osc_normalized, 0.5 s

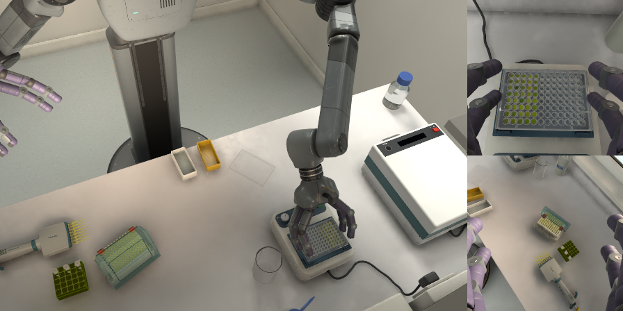R 420 -387 386, 60 50 -63, 77 -58 27, 151, tips 22 -87 176, 22 87 176, -22 87 176, -22 -87 176. L 842 209 109, 69 0 -72, 0 -100 0, 107, tips 22 63 176, 22 -63 176, -22 -68 175, -22 68 175. Camera 1127 -255 1123, -50 28 -82, 41 91 6

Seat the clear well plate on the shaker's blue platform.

[0.000, 0.000, 0.000, 0.000, 0.000, 0.000, -1.00, 0.000, 0.000, 0.000, 0.000, 0.000, 0.000, 0.000, 0.000, 0.000, 0.000, 0.000, 0.000, 0.001, -0.001, -0.030, 0.000, 0.000, 0.000, -0.42, 0.000, 0.000, 0.000, 0.000, 0.000, 0.000, 0.000, 0.000, 0.000, 0.000, 0.000, 0.000]
